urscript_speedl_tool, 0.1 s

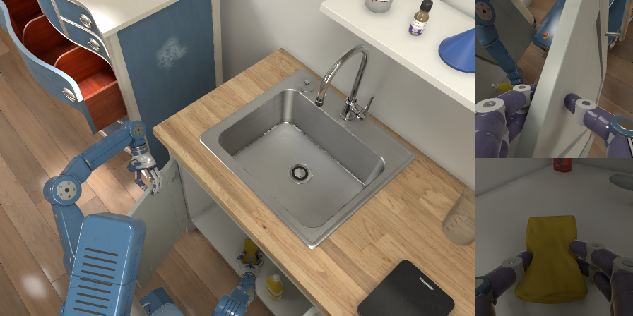R 73 1867 728, 10 50 86, 99 1 -12, 41, tips 0 -32 147, 12 24 147, -12 28 147. L -309 1392 791, 22 75 -62, -88 43 20, 16, tips 0 19 144, 12 -14 146, -12 -14 147. Camera 2089, 0 83 56, 100 -1 0

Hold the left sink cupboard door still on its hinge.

speedl(in_tool([-0.093, 0.067, 0.046, -0.24, -0.08, 0.13]), a=5) # right
rq_move(203) # right
set_thumb([0.000, 0.000, 0.000]) # right
set_index([0.000, 0.000, 0.000]) # right
set_middle([0.000, 0.000, 0.000]) # right
speedl(in_tool([0.000, 0.000, 0.000, 0.00, 0.00, 0.00]), a=5) # left
rq_move(251) # left
set_thumb([0.000, 0.000, 0.000]) # left
set_index([0.000, 0.000, 0.000]) # left
set_middle([0.000, 0.000, 0.000]) # left
